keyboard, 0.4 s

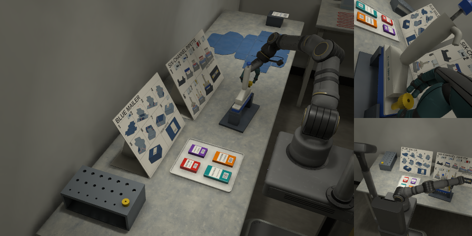R 354 839 1309, 0 100 1, -96 1 -29, 31, tips 13 17 104, 20 60 105, 5 61 105. Base. Camera 991, 1 63 78, 100 -2 0

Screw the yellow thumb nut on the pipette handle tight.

> d1 f1 q30 x1 thumb -1 2 0
